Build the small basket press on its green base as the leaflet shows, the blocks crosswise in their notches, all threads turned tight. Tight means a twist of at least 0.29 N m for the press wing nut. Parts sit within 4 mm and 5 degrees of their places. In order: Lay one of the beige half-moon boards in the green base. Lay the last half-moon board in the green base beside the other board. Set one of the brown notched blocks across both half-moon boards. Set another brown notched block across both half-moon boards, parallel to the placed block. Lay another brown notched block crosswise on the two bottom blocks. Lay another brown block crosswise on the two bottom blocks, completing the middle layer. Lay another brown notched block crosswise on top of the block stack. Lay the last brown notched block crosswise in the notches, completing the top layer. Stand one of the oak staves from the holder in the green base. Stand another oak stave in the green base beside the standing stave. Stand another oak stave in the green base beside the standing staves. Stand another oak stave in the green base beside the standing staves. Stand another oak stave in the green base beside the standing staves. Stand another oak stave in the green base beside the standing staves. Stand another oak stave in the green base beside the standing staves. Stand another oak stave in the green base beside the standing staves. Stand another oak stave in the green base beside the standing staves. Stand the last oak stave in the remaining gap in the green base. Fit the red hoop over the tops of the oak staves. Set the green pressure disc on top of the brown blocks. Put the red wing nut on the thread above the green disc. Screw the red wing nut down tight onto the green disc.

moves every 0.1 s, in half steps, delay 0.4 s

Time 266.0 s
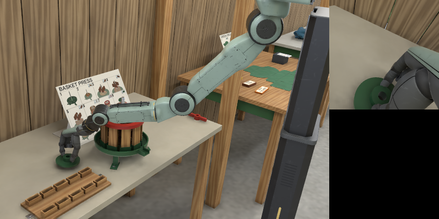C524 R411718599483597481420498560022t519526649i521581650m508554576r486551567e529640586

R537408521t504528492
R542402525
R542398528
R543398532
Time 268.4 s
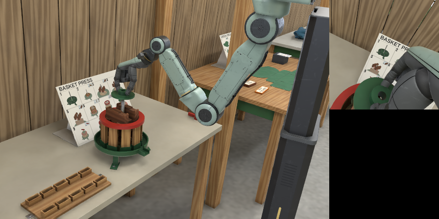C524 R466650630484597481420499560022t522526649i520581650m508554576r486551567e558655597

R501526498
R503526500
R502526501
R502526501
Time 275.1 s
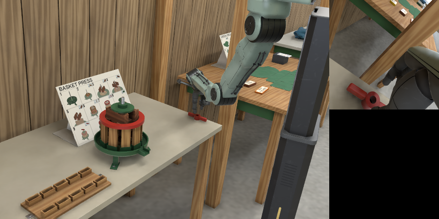C524 R565715738500600499560500580031t519522649i520591650m508552589r486548580e576647630

R500516500
R500532500500502503500
R500534500
R500530500
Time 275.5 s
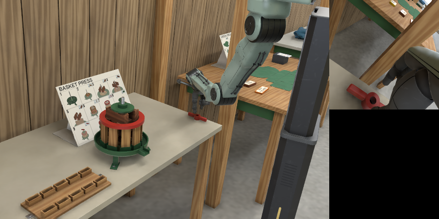C524 R565714738501600500560500580031t519522649i520591650m508552589r486548580e576647630

R500530500
R500526500
R500514500
hold
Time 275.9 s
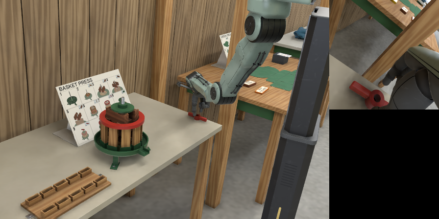C524 R565720738499600500561501579031t519522649i520591650m508552589r486548580e576646631

hold
Rt500502500i500498500
Rt500506500i500495500
hold
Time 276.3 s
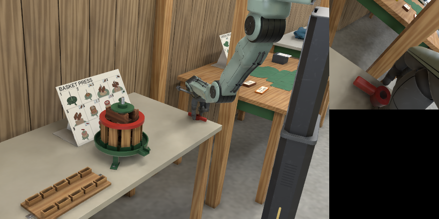C524 R565725738499600500561501579031t519522649i520591650m508552589r486548580e576645632

Rt500505500i500495500
Rt500504500i500495500
Rt500504500i500495500
Rt500501500i501495500
Rt500499500i501495500
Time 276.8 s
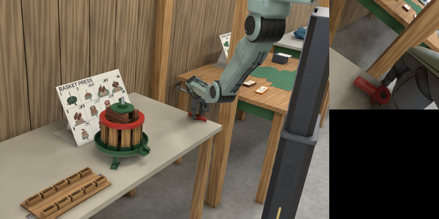C524 R565725738499600500561500579024t520527649i520587650m508552589r486548580e576645632

R500500500i501495500
Rt500501500i500499500
Rt501512498i501490498m500500499r500500498
Rt502522495i503481494m500500496r500500496
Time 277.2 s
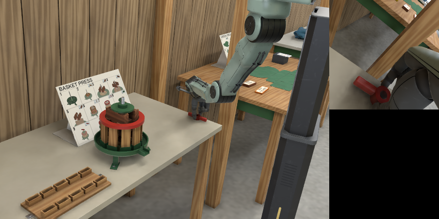C524 R565725738499600500561500579019t520529649i520581650m508552589r486548580e576645632

Rt502529491i504473490
Rm500500496r500500496
Rt502528491i504473490m500500496r500500497
Rm500500496r500500497
Rm500500496r500501497
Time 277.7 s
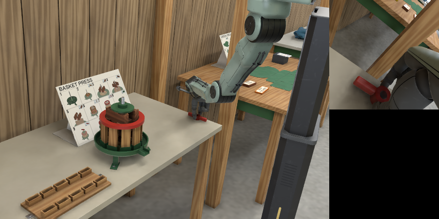C524 R565725738499600500561500579015t520531649i521578650m508552587r486548577e576645632

hold
Rm500500496r500501497
hold
Rm500501497r500501497
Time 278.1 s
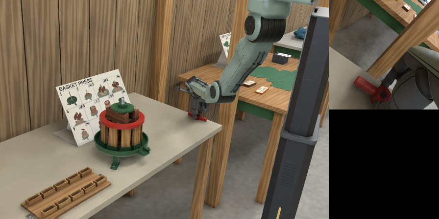C524 R565725738499600500561500579015t519531648i520578650m508553582r486549573e576645632

hold
R500498500
R500484500m500501499r500501499
R500468500
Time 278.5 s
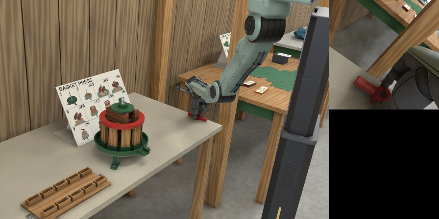C524 R565725738499600500561500579015t519531649i520578650m508553578r486550570e576645632

R498450499500498500500
R495440493500496500500
R478440476500484500500
R459446459500472500500
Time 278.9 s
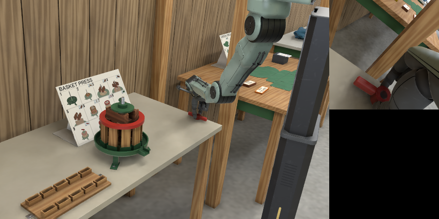C524 R565723738499600500561500579016t519531648i520578650m508554576r486551568e576646632

R446448443500466500500
R434444433500460500500
R428442424500460500500
R426442423497462500500
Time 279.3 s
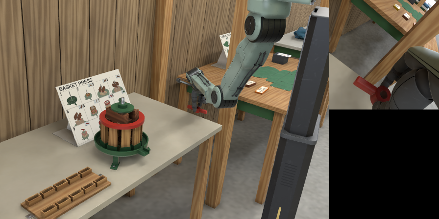C524 R562711735499600500554500584016t519531648i520578650m508554576r486551568e577649626

R426442423497464500500
R428442424499468502500
R428442422499470502500
R428440422497472500500
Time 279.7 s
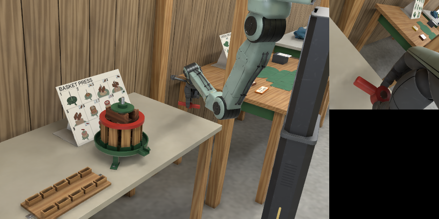C524 R547699719500600501527499596016t519531648i520578650m508554576r486551568e578655612

R428440422497474500500
R429440423497474500500
R429440423497472500500
R428438424497470500500
